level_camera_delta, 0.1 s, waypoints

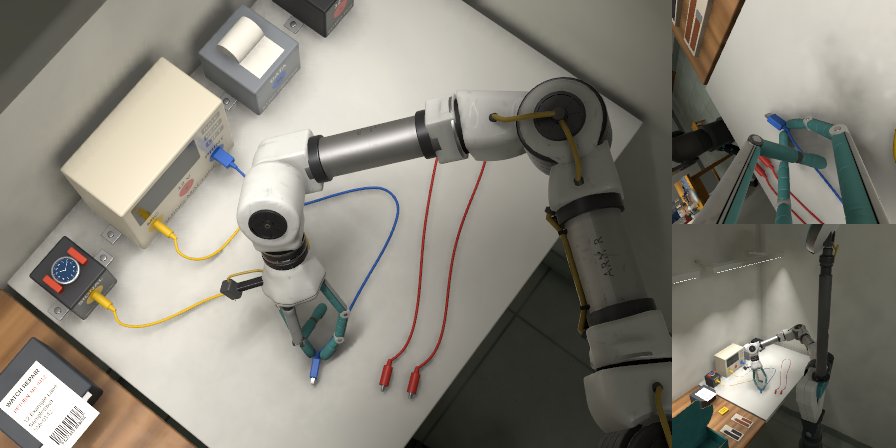R -31 1407 223, 17 85 -50, 30 44 85, 38, tips 0 54 154, 10 5 199, -10 5 200. Base. Camera 2263, 0 96 28, 100 0 0

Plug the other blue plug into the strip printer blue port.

R500500500501500500483t500499500i496498500m505498500 B500500500
